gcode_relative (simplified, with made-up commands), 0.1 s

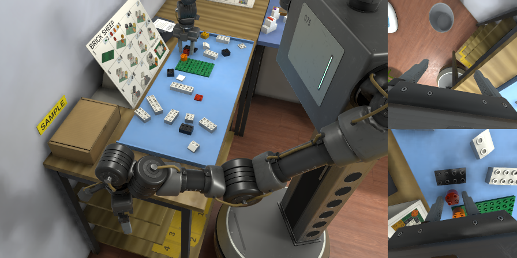R 333 -660 30, -1 0 -100, -88 47 0, 45. L 638 162 112, 0 0 -100, 0 -100 0, 110. Base. Camera 562 614 927, -14 -65 -75, -98 18 3

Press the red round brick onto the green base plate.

T1 G91 G1 X0.1 Y-0.1 Z-0.7
